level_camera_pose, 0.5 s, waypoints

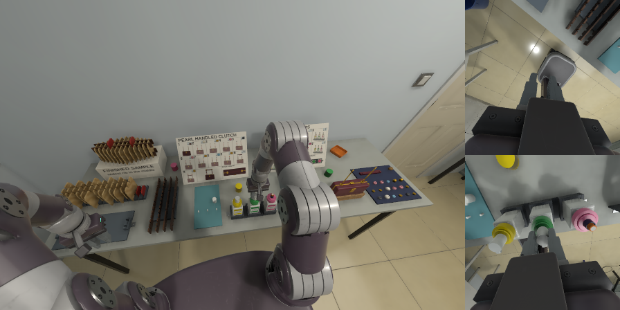R 114 744 433, -1 100 0, 99 1 13, 23. L -439 615 185, 0 100 0, 85 0 53, 22. Base. Camera 915, 0 73 69, 100 0 0
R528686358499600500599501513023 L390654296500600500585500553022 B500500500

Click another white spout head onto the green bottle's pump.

R529687358499600500599501513035 L390654296500600500585500552022
